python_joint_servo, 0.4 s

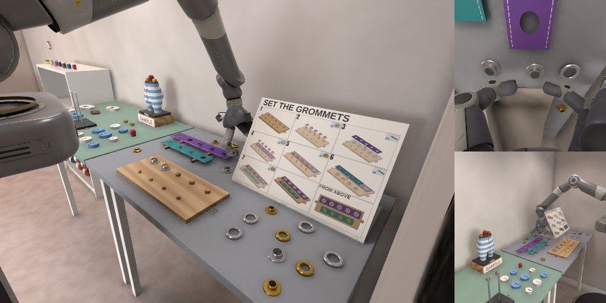R joints -1 61 16 79 -54 56 15, 698 60 48, 3 -24 -97, 99 11 0, 41, tips 0 -33 158, 30 125 157, 0 31 161, -30 122 160. Torso joints 863. Camera 108 -553 435, 59 70 -41, 77 -64 1
arm.servo_j([-0.016, 1.070, 0.279, 1.379, -0.934, 0.983, 0.270])
arm.gripper.move(0.041)
arm.move_thumb(0.000, -0.033, 0.158)
arm.move_index(0.030, 0.125, 0.157)
arm.move_middle(0.000, 0.031, 0.161)
arm.move_ring(-0.030, 0.122, 0.160)
torso.move(0.863)

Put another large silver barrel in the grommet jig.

arm.servo_j([-0.028, 1.106, 0.258, 1.329, -0.945, 0.992, 0.269])
arm.move_index(0.030, 0.124, 0.157)
arm.move_middle(0.000, 0.031, 0.160)
arm.move_ring(-0.030, 0.125, 0.157)
